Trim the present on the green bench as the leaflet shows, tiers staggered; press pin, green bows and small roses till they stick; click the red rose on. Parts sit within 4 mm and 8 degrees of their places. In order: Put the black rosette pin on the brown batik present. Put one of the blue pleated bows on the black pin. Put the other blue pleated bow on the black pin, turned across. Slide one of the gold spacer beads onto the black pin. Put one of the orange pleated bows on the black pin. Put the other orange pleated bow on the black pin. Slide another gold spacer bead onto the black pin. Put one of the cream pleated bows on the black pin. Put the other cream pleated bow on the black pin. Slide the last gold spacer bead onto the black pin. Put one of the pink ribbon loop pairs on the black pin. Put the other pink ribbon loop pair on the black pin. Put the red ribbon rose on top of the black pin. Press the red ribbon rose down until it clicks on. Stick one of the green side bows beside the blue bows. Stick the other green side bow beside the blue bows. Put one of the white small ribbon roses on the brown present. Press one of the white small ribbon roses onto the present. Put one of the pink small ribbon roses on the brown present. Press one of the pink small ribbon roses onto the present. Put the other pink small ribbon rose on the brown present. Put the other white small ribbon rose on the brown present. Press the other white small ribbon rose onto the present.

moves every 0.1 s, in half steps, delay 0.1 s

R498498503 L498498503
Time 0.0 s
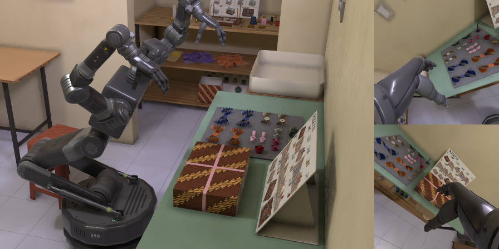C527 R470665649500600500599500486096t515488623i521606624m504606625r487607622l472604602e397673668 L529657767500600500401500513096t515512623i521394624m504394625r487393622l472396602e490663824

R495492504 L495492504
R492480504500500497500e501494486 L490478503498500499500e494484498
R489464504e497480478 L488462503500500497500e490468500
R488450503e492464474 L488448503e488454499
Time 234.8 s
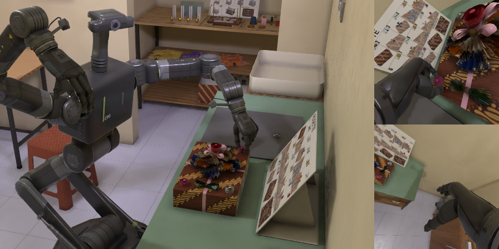C527 R431625530500600500588500452096t515488623i521606624m504606625r487607622l472604602e360629568 L558723642500600500449500586018t514476624i515431625m507454563r490458556l478458551e529675740

Lm500501503r500501502l500501501
Lt500503500i500497500m500502507r500501506l501503503
Lm500502507l500502505
L499496502t501501500m500501507l500500504
L499488502m500500505r500500502l500500503
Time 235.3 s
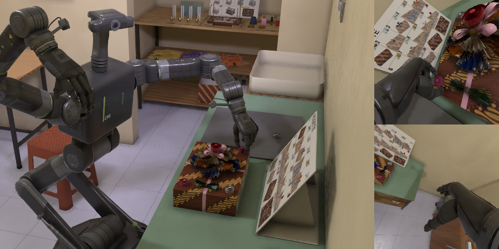C527 R431625530500600500588500452096t515488623i521606624m504606625r487607622l472604602e360629568 L558723642500600500449500586023t514479624i515427625m507457569r491459561l479461555e529675740

L498478503r500500502
L495474506l500500502
L493478512r499500502
L486486525l500500502
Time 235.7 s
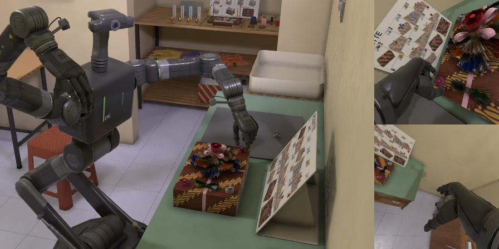C527 R431625530500600500588500452096t515488623i521606624m504606625r487607622l472604602e360629568 L558720642500600500449500586023t515480624i515426625m507457573r491459564l478461558e529674740

L482494534r500500502l501500501
L486502529
L491506518
L497506508
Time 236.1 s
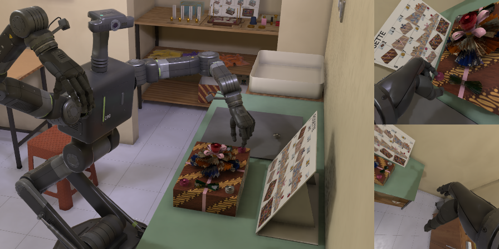C527 R431625530500600500588500452096t515488623i521606624m504606625r487607622l472604602e360629568 L555718646500600500449500586023t515480624i515426625m507457574r490459566l479461559e528674745

L498506503
Lm500500501
hold
Li501501501
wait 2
L499498502
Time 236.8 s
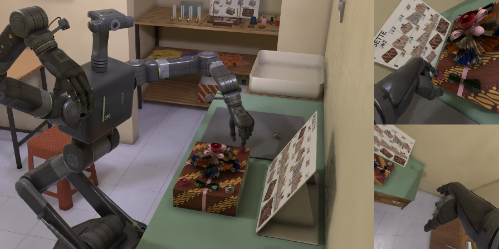C527 R431625530500600500588500452096t515488623i521606624m504606625r487607622l472604602e360629568 L555718648500600499448501586024t515480624i515426626m507457574r490459566l479461559e527674746

L499488504
L507474510
L519464522500498500500e495480514
L539466545500496500500i500500499
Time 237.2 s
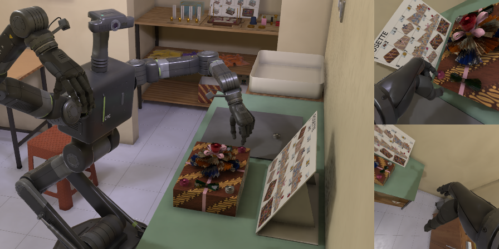C527 R431625530500600500588500452096t515488623i521606624m504606625r487607622l472604602e360629568 L555715649500600500449500586023t515480624i515426626m507457574r490459566l479461559e527673746

L558474569500492500500
L577482591500488500500
L589492602500486500500
L592500604500488500500e479506544
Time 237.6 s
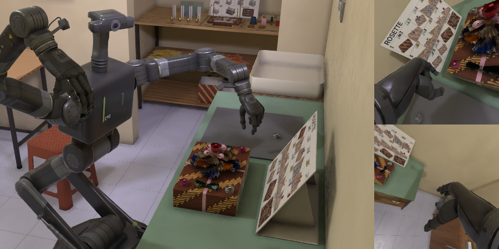C527 R431625530500600500588500452096t515488623i521606624m504606625r487607622l472604602e360629568 L568711662500600500443500582023t515480624i515426625m507457574r490459566l479461559e525672753

L592504607500488500500e484506535
L591510606500486500500e487506528
L592516604500486500500e488510519
L589530602501486498500e497512508
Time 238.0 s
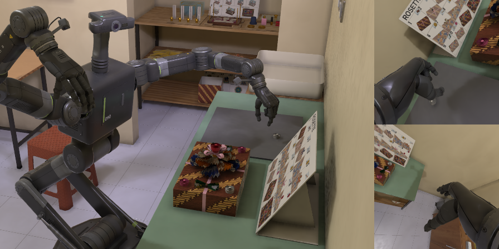C527 R431625530500600500588500452096t515488623i521606624m504606625r487607622l472604602e360629568 L586713683499600500436500577023t515480624i515426625m507457574r490459566l479461559e522673760

L583544595501486498500e499518502
L563564575501486498500e500524500
L546568552498488499500
L524564528
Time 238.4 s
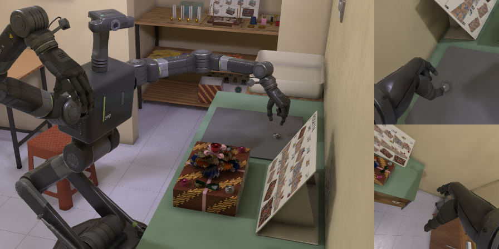C527 R431625530500600500588500452096t515488623i521606624m504606625r487607622l472604602e360629568 L601722700500600500429500571023t515480624i515426625m507457574r490459566l479461559e521676761

L509550512
L500526500501500498500
hold
hold
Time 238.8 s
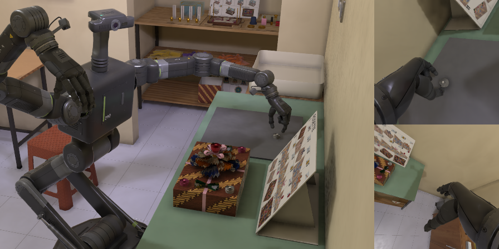C527 R431625530500600500588500452096t515488623i521606624m504606625r487607622l472604602e360629568 L603731702500600500428500570023t515480624i515426625m507457574r490459566l479461559e521680761

hold
L499508502
L497520500500498500500
L497530500
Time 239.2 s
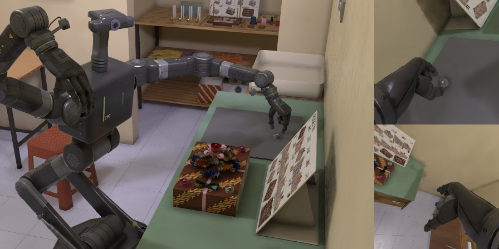C527 R431625530500600500588500452096t515488623i521606624m504606625r487607622l472604602e360629568 L603732702500600500428500570023t515480624i515426625m507457574r490459566l479461559e521681761

L497532500
L499524502
L500516500
hold
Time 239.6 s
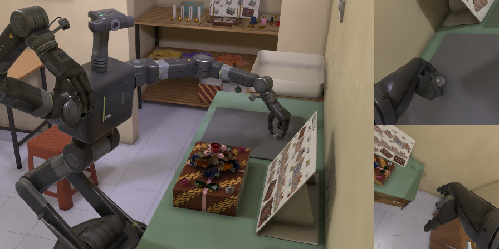C527 R431625530500600500588500452096t515488623i521606624m504606625r487607622l472604602e360629568 L603738702500600500428500569023t515480624i515426625m507457574r490459566l479461559e521683761

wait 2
Lt500498500i500501500
Lt500493500i500507500
Lt500499500i500503500
Lt500496500i500504500m500500499r500500499l500500499
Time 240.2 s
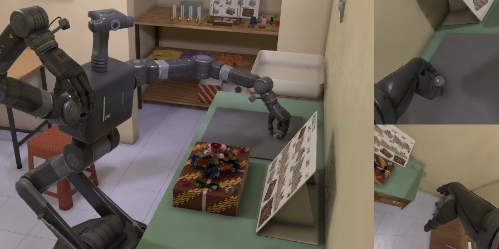C527 R431625530500600500588500452096t515488623i521606624m504606625r487607622l472604602e360629568 L603739702500600500428500569020t515477624i515428625m507457574r490459566l479461559e521683760

Lt501491498i501508498m500500497r500500497l500500497
Lt501487497i501511497
Lm500500497r500500497l501500497
Li501510498m500500497r500500497l501499498
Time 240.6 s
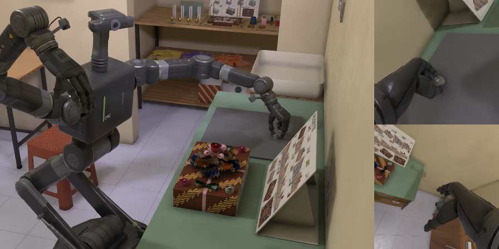C527 R431625530500600500588500452096t515488623i521606624m504606625r487607622l472604602e360629568 L603739702500600500428500569014t516474623i516432625m507457572r490459563l479461557e521683760

L497496500m500500497l501499498
L497484500m500500497r500500497l500500498
L497468500t500494499i501507498m500500497l500500498
L491446496500502500500t500498500i501504499m500500497r500499497l500500498
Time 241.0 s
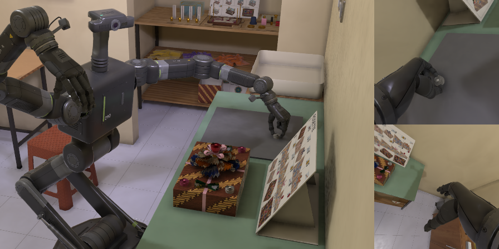C527 R431625530500600500588500452096t515488623i521606624m504606625r487607622l472604602e360629568 L603738702500600500428500569014t515473623i515432625m507456568r490459560l479460554e521683761

L478432489500504500500i500504499l500499499e496472512
L458426476500508500500t500496500i500503500m500499499e491468518
L438426463500510500500r499499500
L422436454500512500500t500494499i500504499
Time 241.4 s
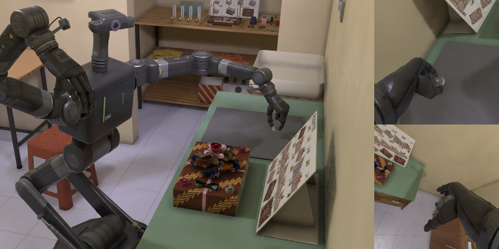C527 R431625530500600500588500452096t515488623i521606624m504606625r487607622l472604602e360629568 L601728701500600500429500570015t515475624i515432625m507456566r491459558l479459552e520678763

L413448447500512500500t500494499i501507499
L408462443500512500500t500493498i501508498m500500499r500499499l500500499
L406470442499510502500t501491498i502509498m500500498l500499499
L405478443500510503500t501490498i501510498r500499498
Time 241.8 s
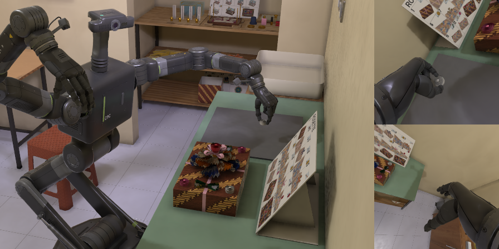C527 R431625530500600500588500452096t515488623i521606624m504606625r487607622l472604602e360629568 L583716690501600500435500576015t515474624i515432625m507456565r490458558l479459552e517675767

L405480441500512503500t501489497i501511497e499486502
L403486439500512500500l500500499
L401488438500512500500t501487497i502512497m500499499
L400490440499512502500
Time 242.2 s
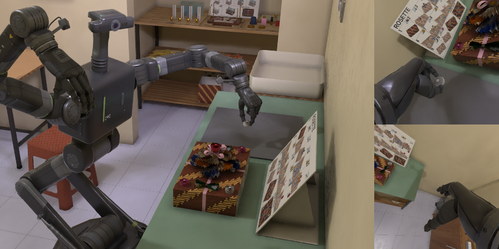C527 R431625530500600500588500452096t515488623i521606624m504606625r487607622l472604602e360629568 L564712678500600500441500581014t515474624i515433625m507456563r490457556l478458551e517673768

L402492441499512502500
L403496442499510502500
L403498439500510500500e522488461
L402500441502512501500e524484455
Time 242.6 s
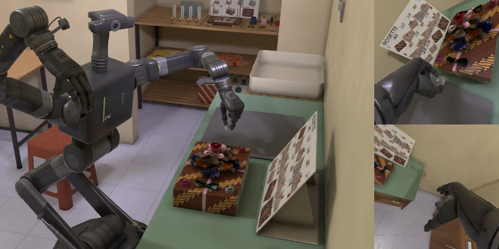C527 R431625530500600500588500452096t515488623i521606624m504606625r487607622l472604602e360629568 L544711666500600500447500585015t515473624i515433625m507455563r490457556l478458551e519672764

L405502443502512501500e525486454
L417508450499510502500e522492454
L431516458499508502500t501490498i501510498
L458524476499506502500t501491498i501509498
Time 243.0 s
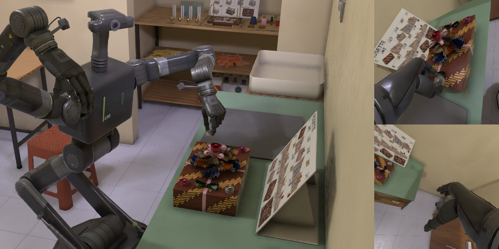C527 R431625530500600500588500452096t515488623i521606624m504606625r487607622l472604602e360629568 L526712655500600500454500589015t515473624i516433625m507455563r490457556l478458551e524670755

L482530491t501495499i501505499
L497520500m500501502r500501501l501500501
L500508503r500501502l501501502
Li500506499m500501502
